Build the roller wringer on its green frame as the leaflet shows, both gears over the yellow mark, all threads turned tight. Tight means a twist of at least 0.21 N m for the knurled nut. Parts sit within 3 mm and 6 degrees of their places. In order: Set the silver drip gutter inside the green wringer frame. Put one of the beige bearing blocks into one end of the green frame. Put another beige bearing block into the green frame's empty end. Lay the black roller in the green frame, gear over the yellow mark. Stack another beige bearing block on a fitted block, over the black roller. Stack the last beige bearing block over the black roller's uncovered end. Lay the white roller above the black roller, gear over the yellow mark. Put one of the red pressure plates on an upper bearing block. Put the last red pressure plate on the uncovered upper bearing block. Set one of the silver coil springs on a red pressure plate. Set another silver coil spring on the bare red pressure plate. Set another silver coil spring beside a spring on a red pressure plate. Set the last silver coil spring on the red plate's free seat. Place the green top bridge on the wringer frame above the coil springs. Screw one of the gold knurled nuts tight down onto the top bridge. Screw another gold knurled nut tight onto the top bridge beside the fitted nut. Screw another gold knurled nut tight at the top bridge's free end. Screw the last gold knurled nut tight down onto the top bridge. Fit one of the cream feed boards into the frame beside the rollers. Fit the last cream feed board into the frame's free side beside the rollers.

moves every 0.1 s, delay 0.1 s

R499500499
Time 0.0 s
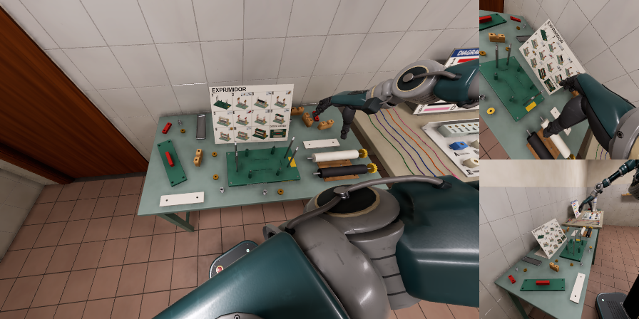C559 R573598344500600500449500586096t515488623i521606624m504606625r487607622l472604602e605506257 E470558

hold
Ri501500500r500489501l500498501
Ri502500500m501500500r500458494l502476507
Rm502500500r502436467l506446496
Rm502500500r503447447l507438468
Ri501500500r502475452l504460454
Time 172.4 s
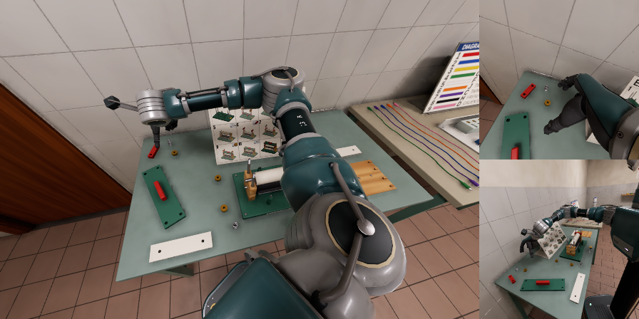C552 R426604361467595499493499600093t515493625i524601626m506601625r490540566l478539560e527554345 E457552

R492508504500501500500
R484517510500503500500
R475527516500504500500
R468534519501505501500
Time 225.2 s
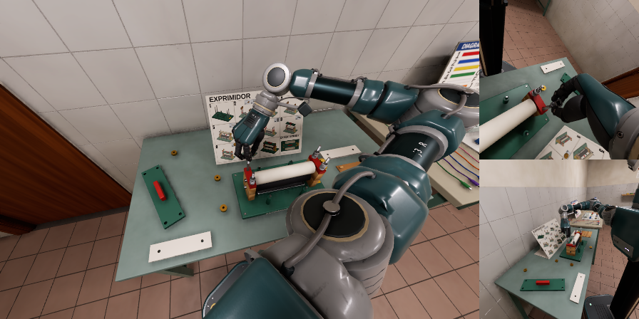C552 R508600332500600499427499432009t515533624i525555626m506560625r490543556l478542551e595550314 E457552

R500511499t503512497m500496499
R500511499i497492497
R500512498
R499516498i497491497m500495498
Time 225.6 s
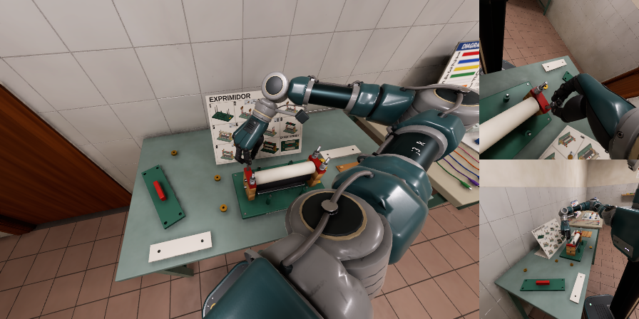C552 R508606332500600500427499432009t515533625i525555626m506560625r490543556l478542551e594550314 E457552

R500518499t503513496
R500516499
R500511499
R500508498
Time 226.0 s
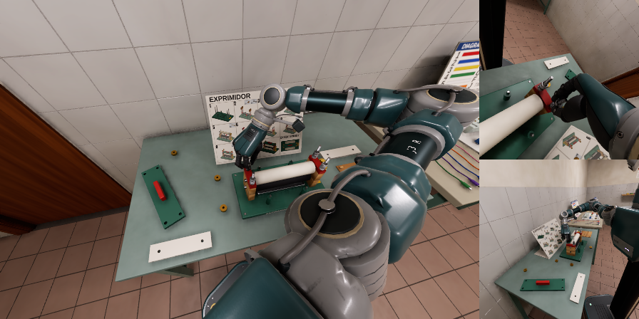C552 R508613332500600499427499432009t515534625i525555626m506560625r490543556l478542551e594550315 E457552

R500506499
R500504499
hold
Rt503514495i497490496m500495498
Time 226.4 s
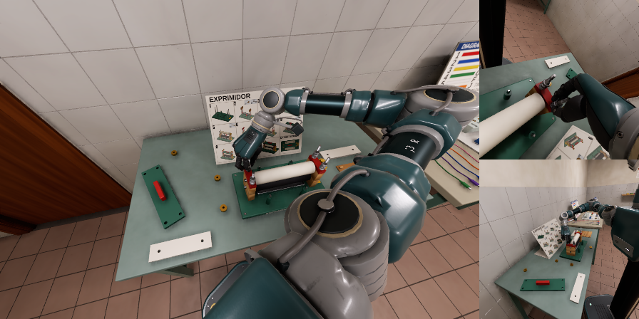C552 R508614332499600500427499432009t515534625i525555626m506560625r490543556l478542551e594550315 E457552

hold
R499499499t502511497i498493498m500496499
R498488500t501504499i499498499m500499499
R495475502t500499500i500501500m500501500
R487461505501501500500t500499500i500501500m500501500
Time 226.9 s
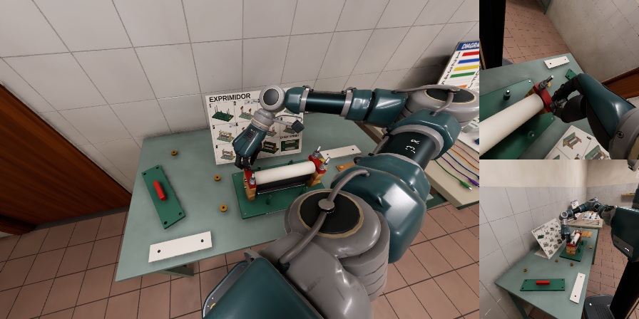C552 R507609332500600499427499432011t516533625i525557627m506560625r490543556l478542551e593550315 E457552

R476453511501502500500t499498500i500501500m500502500
R463459517500502500500t500499500i499500499m500503500
R453471521500503500500t500496500i499507499m500506500r500499502l500499501
R447485523500503500500t500491500i499513499m500511500r500497503l501498505e452519538
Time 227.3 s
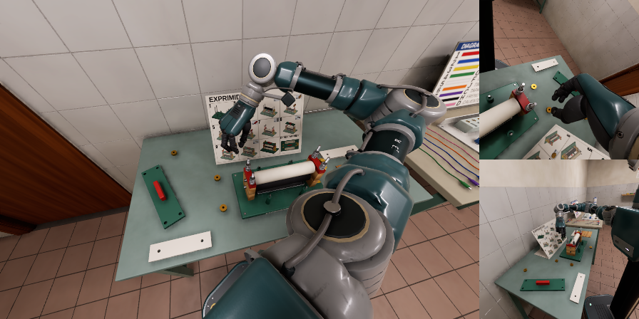C552 R493592339500600500425500434016t515530625i525559626m506564625r490543556l478542551e582558327 E457552

R445496523500503500500t500487500i499515500m500515501r500498506l500499503
R445506522501503500500t500490500i500512500m500510501r500499504l501498506
R447515521m500504500
R451525520501502500500r500500502
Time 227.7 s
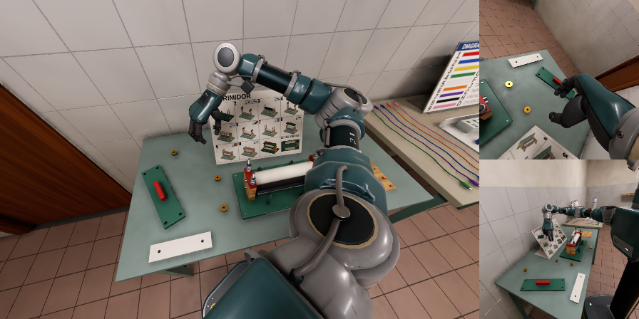C552 R470594349500600500422500437042t515518625i524575626m506577626r490541562l479539557e560565339 E457552

R455534518501503500500i500501500r500500502l500500502
R461543515r500500502
R468548513501501501500r500500502
R475548510501502501500r500500502e476517501
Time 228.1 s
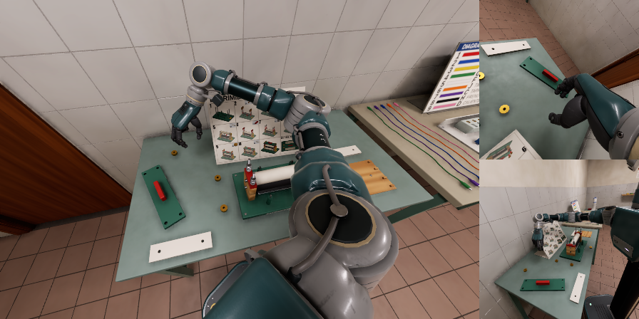C552 R452611357500600500421500439043t515517625i524576626m506576625r490541564l478539559e543573342 E457552

R480543507t500501500r500500502
R485535505
R489527503
R492517502
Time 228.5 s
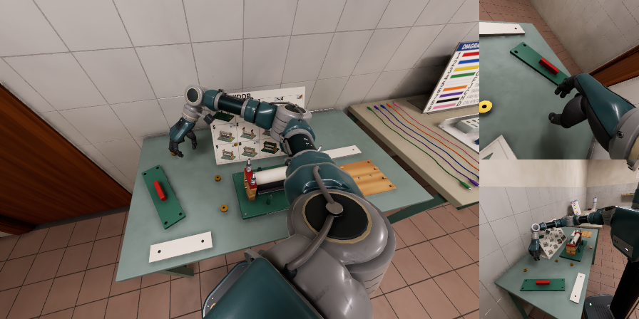C552 R445627359500600500420500440043t515518625i524576626m506576625r490540566l478539559e536578342 E457552

R496510501500501500500
hold
R500501499
R500499498501500500500
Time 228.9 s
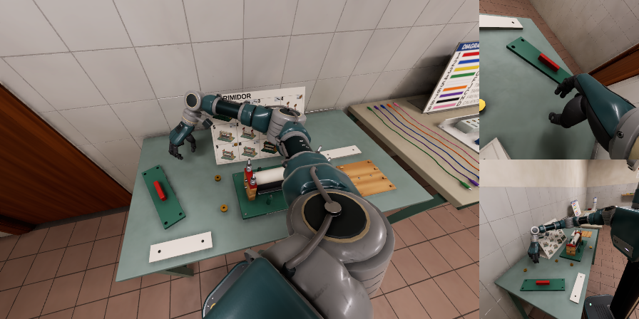C552 R444630360500600500419500441042t515518625i524576626m506576625r490540566l478539559e534580341 E457552

hold
R500499499
hold
B498508500
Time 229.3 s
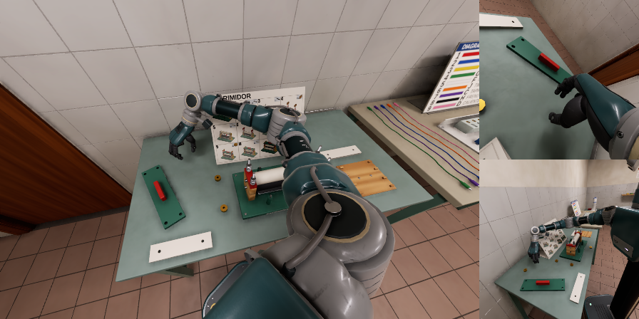C552 R444630360500600500419500441042t515518625i524576626m506576625r490540566l478539559e534580342 E457552

B494521500
B490536500
B487547500
B486555500
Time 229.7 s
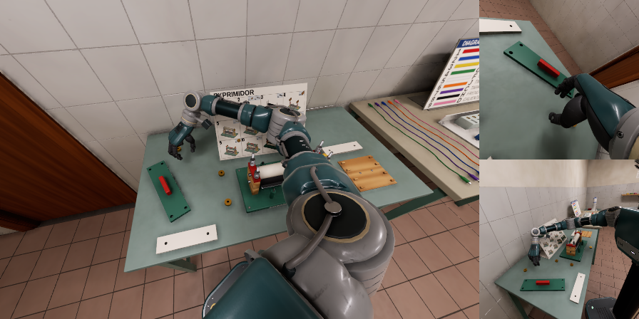C553 R443629359500600500419500441042t515518625i524576626m506576625r490540566l478539559e536580344 E457552

B485556500
B486553500
B488545500
B492533500
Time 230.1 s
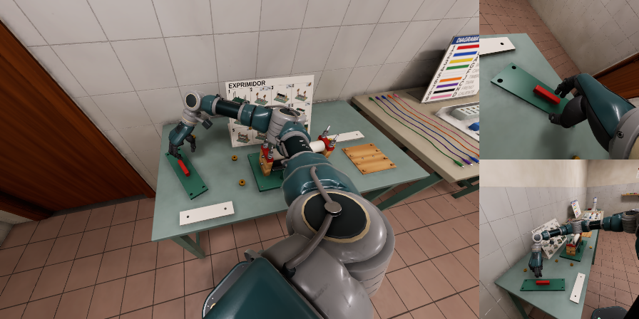C552 R444630361500600501419500441042t515518625i524576626m506576625r490540566l478539559e535580342 E457552

B495519500
hold
hold
hold
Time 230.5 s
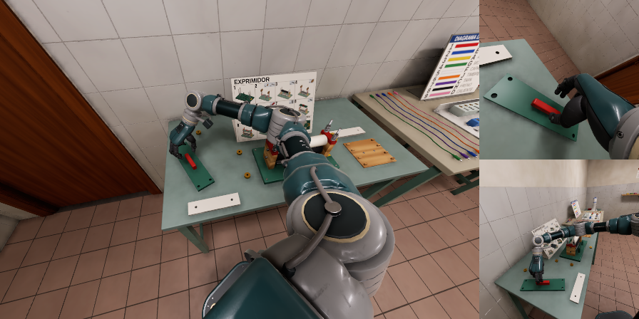C552 R444630361500600500419500441042t515518625i524576626m506576625r490540566l478539559e534580341 E457552

hold
hold
hold
hold
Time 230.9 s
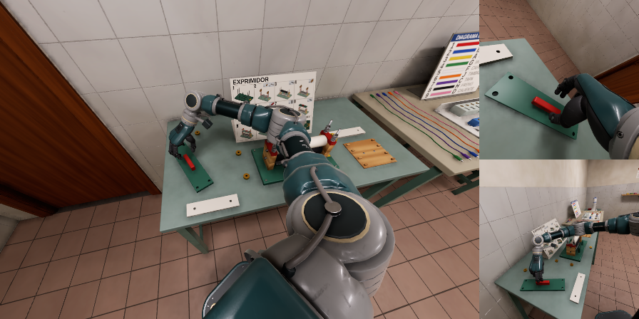C552 R444630360500600500419500441042t515518625i524576626m506576625r490540566l478539559e534580342 E457552

hold
R498505499
R496509499
R497509498
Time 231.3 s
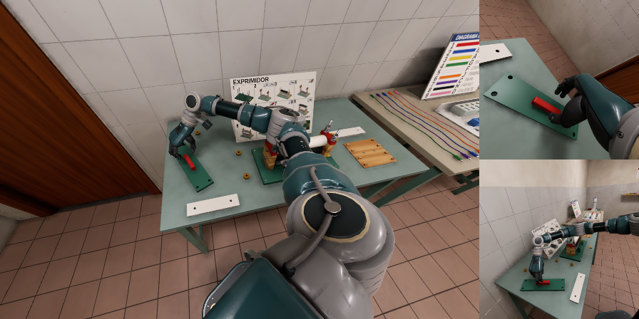C552 R443632360500600500419500441042t515518625i524576626m506576625r490540566l478539559e533581341 E457552

R499506498
R500503499
hold
hold
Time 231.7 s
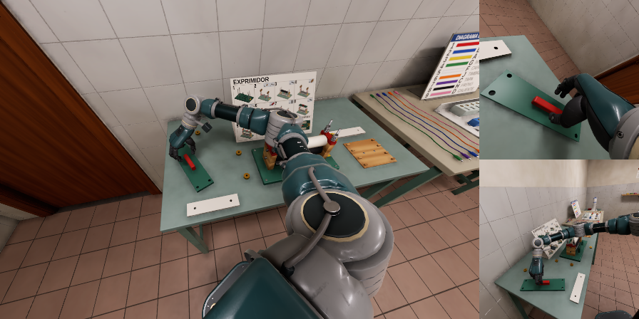C552 R442634360500600500419500441042t515518625i524576626m506576625r490540566l478539559e533581341 E457552

R500499498
R500501498t500504500i500496500m500497500
R501510498t500506500i500494500m500495500
R501519498i500494500
R501521499t500506500i500494500m500495500
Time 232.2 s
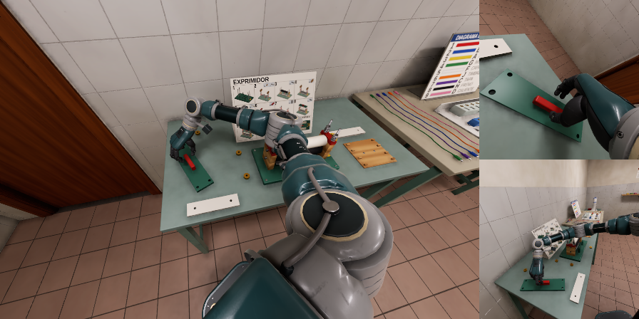C552 R443639360500600500419500441032t515523625i524570626m506571625r490540566l478539559e533583340 E457552

R500518499t500505500i500494500m500495500
R500513499t500505500i500494500m500495500
R500509498t500505500i500493500m500495500
Rt500505500i500493500m500495500
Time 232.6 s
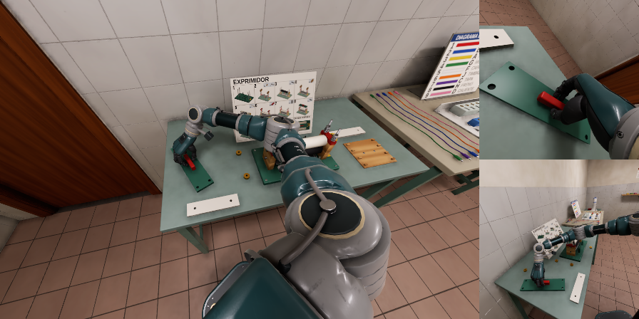C552 R443644360500600500419500441021t515529625i524563626m506566625r490540566l478539559e532586339 E457552

Rt500505499i500493499m500495500
R500499499t500501499i499497499m500495500
Ri499499499m500495500
Rm500495500
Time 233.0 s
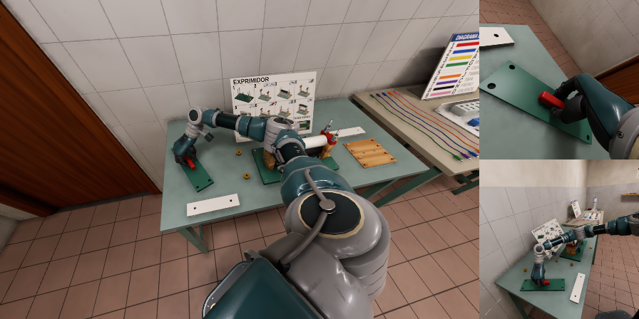C552 R443645360500600500419500441016t515529624i524560626m506560626r490540566l478539559e532586339 E457552

Rt501510498i499494499m500497499r500500499
Rt502519494i499490497m500494496r500500497l501500497
Rt503527491i498487496m499491495
Rt502525491m499490495r500500497
R500497499i497487495r500500497l501500498
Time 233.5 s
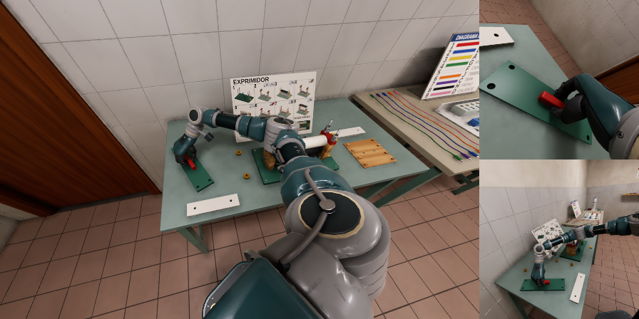C552 R443645360500600500419500441013t515532624i524559626m506560625r490540563l479539557e532586339 E457552

R500491499l501500498
R500484499r500500497l500500498
R500484498r500500497l500500498
R500488497
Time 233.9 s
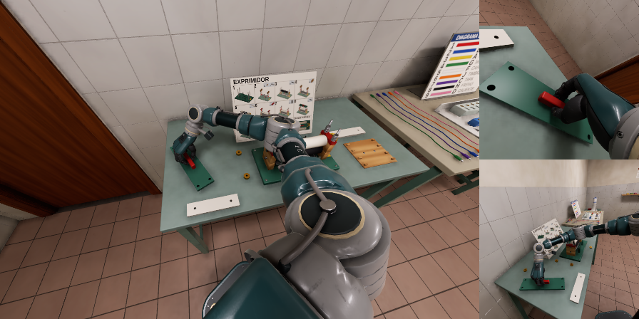C552 R443641360500600500419500441012t514532624i523559626m506560625r490540560l479539554e533585340 E457552

R499492498r500501497l500501498
hold
R500498499
hold
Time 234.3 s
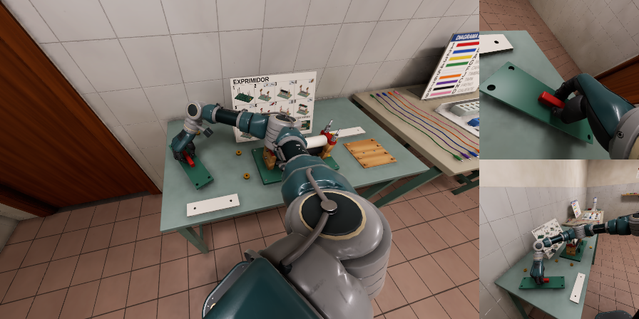C552 R443639360500600500419500441012t514532624i523559626m506560625r490541557l479540552e533584340 E457552

Rr499501499l500501499
hold
R505493499500503500500
R515485499500508500500
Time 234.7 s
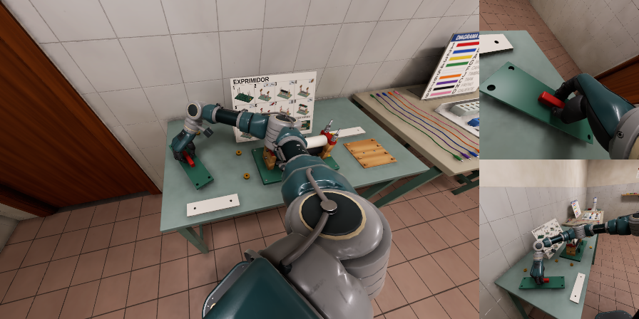C552 R443639360500600500419500441012t514532624i523559626m506560625r490542556l478541551e534584340 E457552

R529474501500515501500e541484500
R540464502500521501500e555477497
R546458502500525500500e559473492
R547457501500526500500e559471486
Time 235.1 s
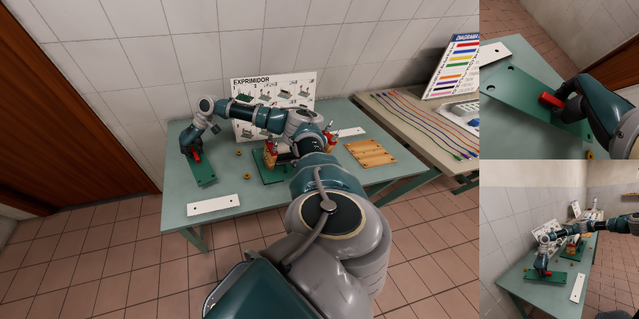C552 R457627361499600500407499463012t514532624i523559626m506560625r490542556l478541551e556575338 E457552

R547456501500527500500
R547457502499527500500
R548458502499527500500
R550461502500527500500
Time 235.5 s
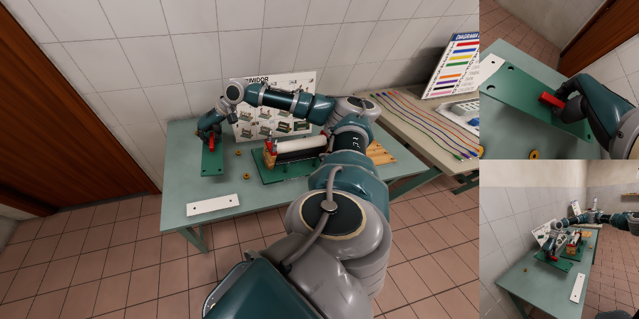C552 R477609363499600500400499503012t514532624i523559626m506560625r490542556l478541551e579561329 E457552

R553465502500528500500
R556470502499529500500
R558476502499530500500
R560482502500530500500
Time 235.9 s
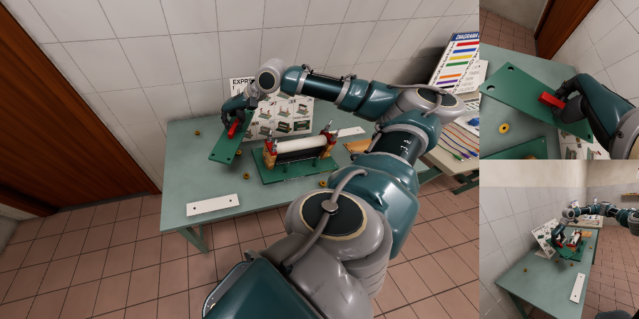C552 R500596364498600500410498544012t514532624i523559626m506560625r490542556l478541551e596547311 E457552

R562488501500530500500e527476450
R563493501500530500500e522479450
R563497501500529500500
R563499501500529499500
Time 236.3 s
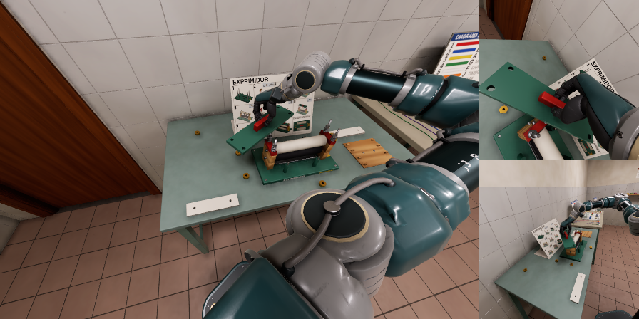C552 R527592366498600501439498579012t514532624i523559626m506560625r490542556l478541551e606537289 E457552

R560497502500526499500
R555495502500521500500
R547494503500516500500
R538495504500510499500
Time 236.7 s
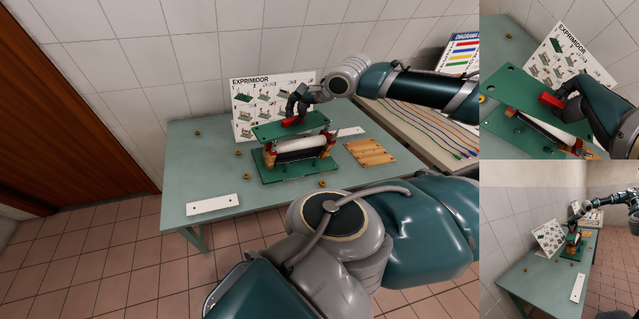C552 R555591368498600502473498596012t514532624i523559626m506560625r490542556l478541551e608531275 E457552

R525498503500505499500
R512504501500503499500
R503505500
R499502499
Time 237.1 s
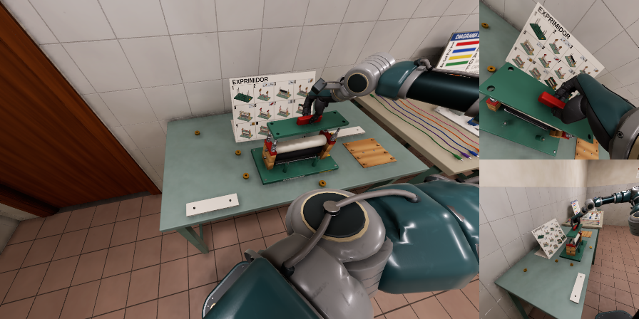C552 R562592369499600502478498598012t514532624i523559626m506560625r490542556l478541551e608530273 E457552

hold
hold
hold
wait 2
R498499501
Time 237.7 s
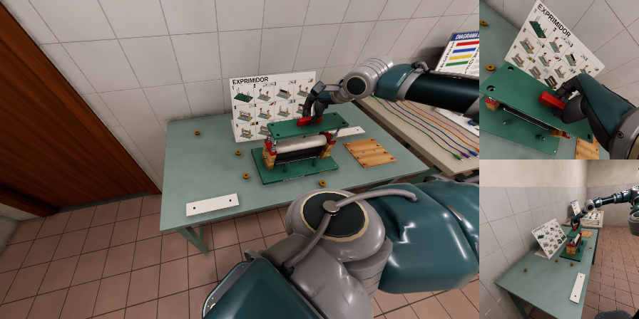C552 R562592369499600502478498598012t514532624i523559626m506560625r490542556l478541551e609530273 E457552

hold
hold
hold
R498502499500501501500
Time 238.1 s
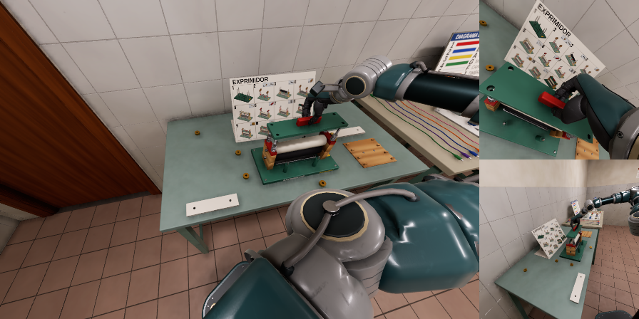C552 R562593369499600502478498598012t514532624i523559626m506560625r490542556l478541551e608530273 E457552

R498506499e502506502
R499507499
R499507499
R499507499
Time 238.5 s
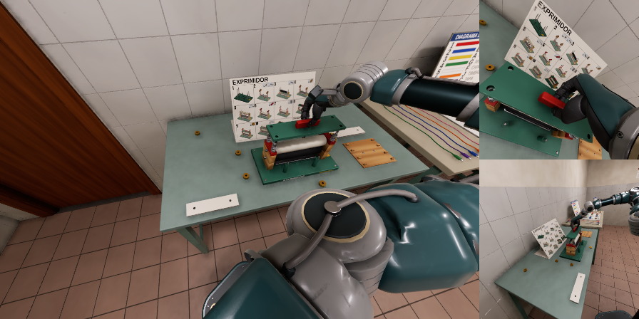C552 R562596369498600501479498598012t514532624i523559626m506560625r490542556l478541551e609532274 E457552

R498507499
R499507499
R499507499
R499507499
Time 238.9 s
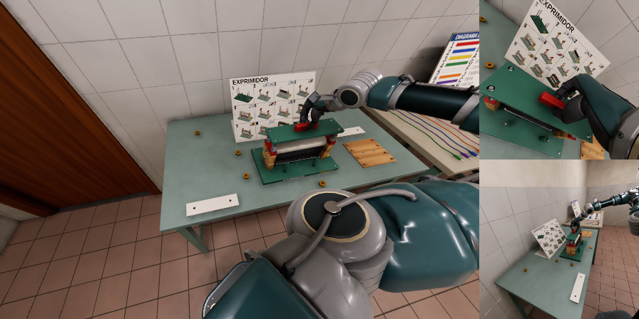C552 R562600369498600502479498598012t514532624i523559626m506560625r490542556l478541551e609532275 E457552

R499508499
R499507499
R499505500m500489494r500501499
R499502499
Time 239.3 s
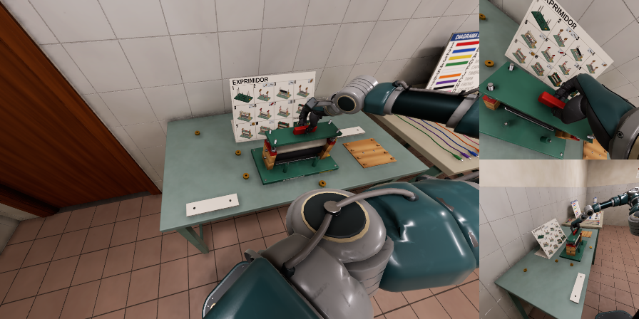C552 R562604369498600501479498598012t514532624i523559626m506560625r490542556l478541551e609533276 E457552

hold
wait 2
Rt502512496i499494498m499494497
R499495499t499500500i500499500m500499500
R499485499t500499500i500501500m500501500
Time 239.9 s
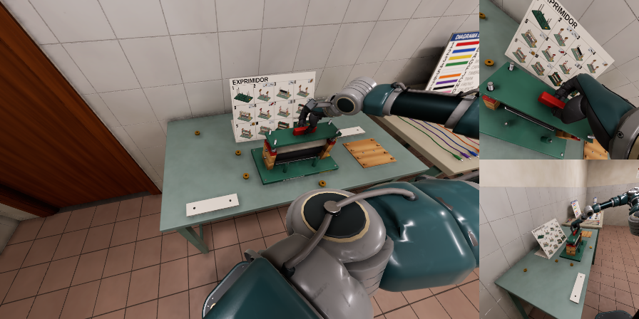C552 R562604369498600501479498598013t514531624i523559626m506560625r490543556l478541551e609533275 E457552

R495476498500498500500t500499500i500502500m500502500
R478478492500490500500t500499500i500502500m500503500
R459485485499481499500t500496500i500507500m500505500r500499502l500499502
R448496478499477499500t501491500i500511500m500510500r500498506l501497503e501509510
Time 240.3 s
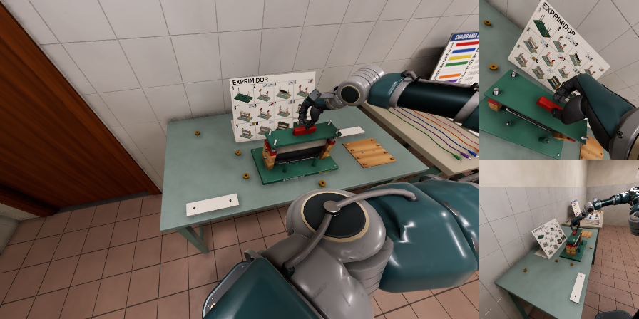C552 R556596367498600502469498595017t514530624i523561626m506562625r490543556l478541551e609532276 E457552

R446507473500477500500t501486500i500515500m500514500r500499505l501498505
R447515471500478500500i500512500m500513500r500499503
R449521472500480499500r500500502
R453531476500484500500r500500502l500500502
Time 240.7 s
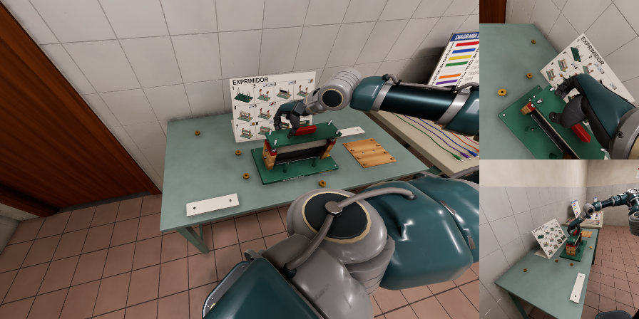C552 R534599356499600501439499579045t515517624i523577626m506577625r490541561l479539556e608535283 E457552

R457540480500488500500r500500502
R463547485499491500500r500500502l500500502e491519537
R468551489500493500500r500500502
R472549492500495500500r500500502l501500502
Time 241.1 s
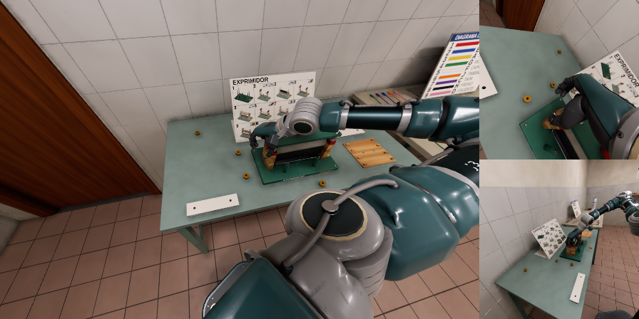C552 R515620347499600500426499567048t515515624i523578626m506579625r490541564l478539558e604543298 E457552

R476544492500496500500r500500502
R482536494
R488528496501498500500
R494519497
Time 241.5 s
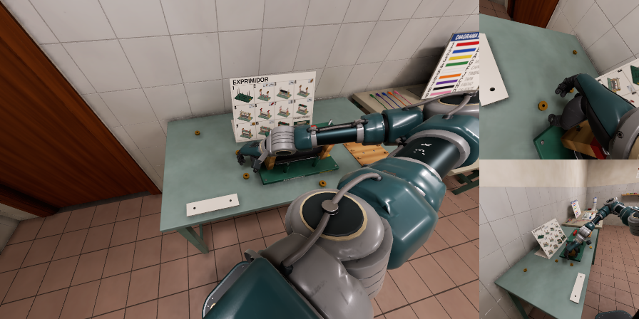C552 R507637345499600500423500564049t515515624i523578626m506579625r490541566l479539560e597550310 E457552

R498512498
R499506498
hold
R500499499
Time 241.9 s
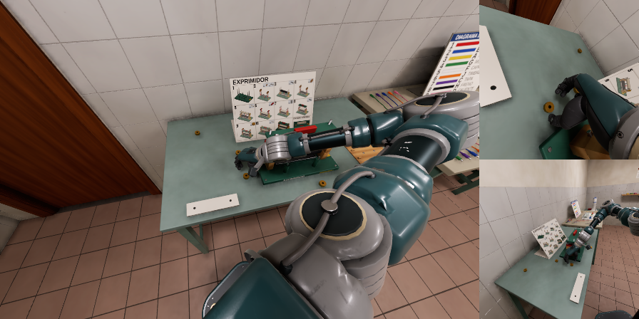C552 R506640345499600500423499563049t515515624i523578626m506579625r490541566l479539560e596551312 E457552

hold
R500501499t500503500i500496499m500498500
R501508499t500505500i500494499m500495500
R501515498t500505500
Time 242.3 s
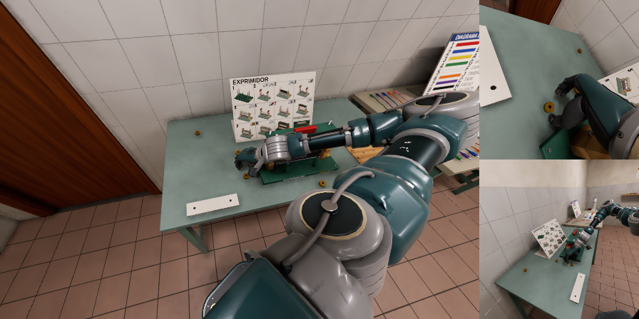C552 R507641345499600500423499563044t515517624i523575625m506577625r490541566l479539560e596552313 E457552

R500517499t500505500i500496500m500495500
R500515499t500504500i500496500m500495500
R500510499t500504500m500495500
R500507498t500504500i500496500m500495500
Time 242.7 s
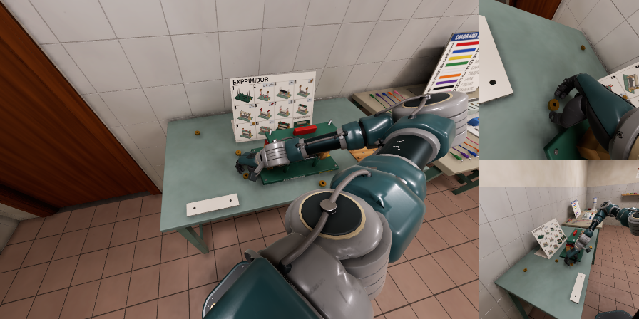C552 R507648345499600500423499563034t515522625i523570625m506571625r490541566l479539560e594554315 E457552

Rt500505500i500497500m500495500
Rt500505500i500497500m500495500
Rt500505500i500496500m500495500
Rt500505500m500495500
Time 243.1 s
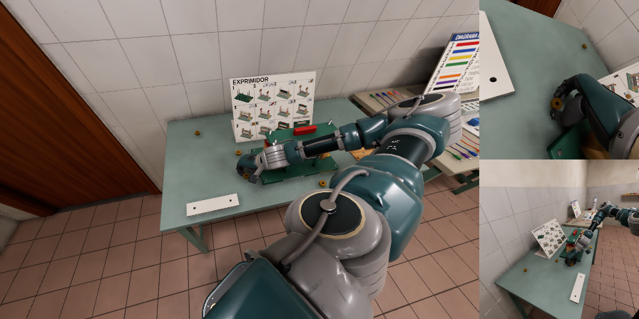C552 R507649345499600500423499563024t515527625i523566625m506565625r490541566l479539560e593554316 E457552

Rt500501500i500496500m500495500
Rt500504499i500499500m500499499
Rt501511497i500497499m500497498r500500498l500501498
R500497499t501517495i499496498m499495497r500500497l500500497
